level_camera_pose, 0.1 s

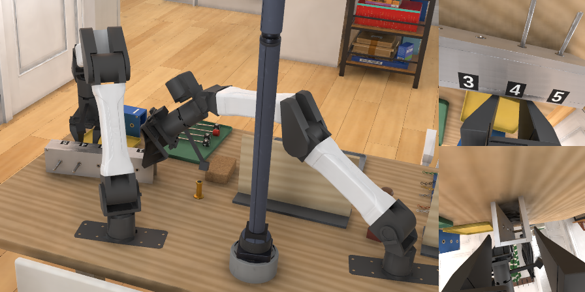R -135 774 1455, -79 61 10, -12 0 -99, 75. L -306 792 1516, 0 100 7, -99 -1 13, 33. Camera 1634, 2 45 89, 100 -5 0
R466693614421561510488500401075 L423698629500600507401499513033

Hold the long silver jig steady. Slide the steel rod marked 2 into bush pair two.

R466694614421561510488500401075 L423698629500600508401499512033
